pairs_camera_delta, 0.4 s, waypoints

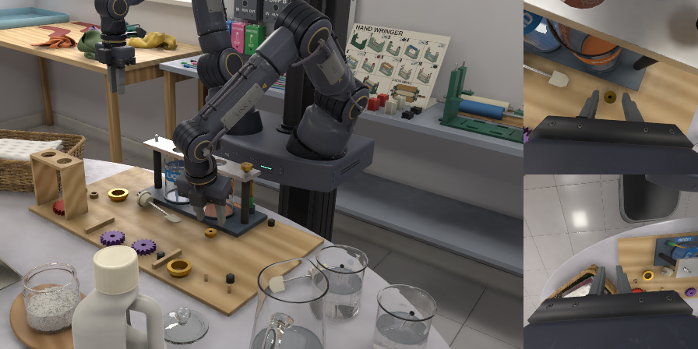R -399 -237 1505, -4 91 41, 81 27 -52, 19. L -115 96 1235, 9 73 68, 93 18 -32, 42. Base. Camera 1385, 5 -91 -41

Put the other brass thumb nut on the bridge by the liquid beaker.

R: position x=+0 y=+0 z=+0 | L: position x=-2 y=+32 z=+12 rotation rx=-0.7 ry=+0.2 rz=+0.2 | base forward=+0 left=+0 turn_left=+0.0
